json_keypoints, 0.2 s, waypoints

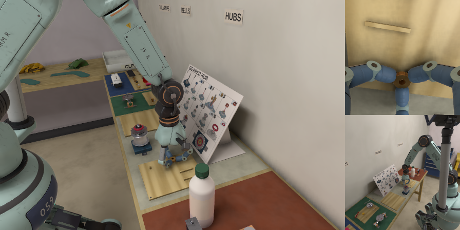R 396 124 6, 0 0 -100, -100 2 0, 17, tips 0 -17 132, 15 8 132, -14 8 132. Base. Camera 426 -438 490, -3 87 -48, 100 0 -6
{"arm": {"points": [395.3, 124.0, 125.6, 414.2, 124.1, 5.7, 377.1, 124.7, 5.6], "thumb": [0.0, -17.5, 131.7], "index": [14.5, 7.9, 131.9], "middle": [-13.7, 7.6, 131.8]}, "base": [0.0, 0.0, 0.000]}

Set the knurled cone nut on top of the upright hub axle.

{"arm": {"points": [395.3, 124.0, 125.8, 406.4, 124.2, 5.9, 385.0, 124.6, 5.8], "thumb": [0.0, -12.6, 129.8], "index": [7.5, 4.3, 128.0], "middle": [-7.8, 4.6, 128.1]}, "base": [-0.2, 0.1, 0.000]}
